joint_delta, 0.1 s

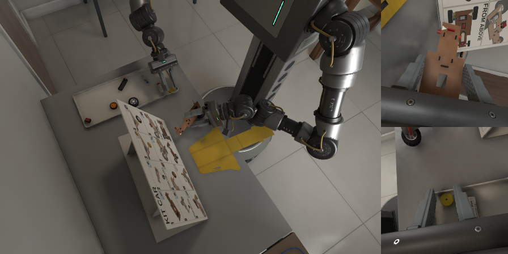R joints 55 47 -90 116 -30 -11 -124, 415 -101 39, 12 72 -68, 99 -17 0, 28. L joints 12 35 -68 122 27 -38 -79, 448 77 50, 77 -50 -40, 23 -37 90, 59. Torso joints 766. Base. Camera 801 436 1032, -31 -31 -90, -79 61 6

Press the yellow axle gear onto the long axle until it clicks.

R491496498488508502487500 L500500500500500500500498 B500500500
